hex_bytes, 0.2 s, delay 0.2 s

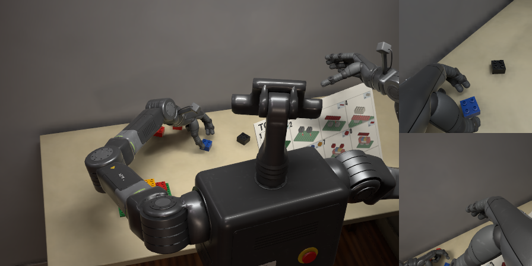R 370 915 1267, -87 43 24, 27 1 96, 96, tips 15 -12 123, 21 106 124, 4 106 125, -13 107 122, -28 104 102. L 55 1259 1363, 45 88 -17, -35 0 -94, 54, tips 15 -12 124, 23 -81 125, 6 -82 125, -10 -40 66, -22 -39 59. Base. Camera 1297, 2 67 74, 100 -3 0

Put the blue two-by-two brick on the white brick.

8008008008008008000008008008008008008008008008008008008008008008008028058107F57FF7FB93A8017E9800803826800800825800800800800800800800800800800
